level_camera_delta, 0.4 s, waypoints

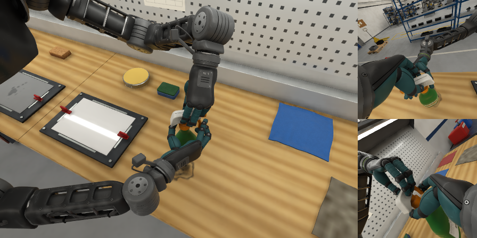R 5 463 338, -1 12 99, 100 0 1, 68, tips 15 15 125, 21 102 125, 4 93 125, -12 79 122. L 6 418 336, -25 97 0, -1 0 100, 18, tips 17 -29 124, 24 -63 126, 7 -62 125, -10 -43 55. Camera 701, -3 79 61, 100 3 0

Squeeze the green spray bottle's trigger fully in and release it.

R501499499500500500489t500511500i500500500m500500500r500496500 L500498500500499500486t501472489i497516494m499511494r500500500
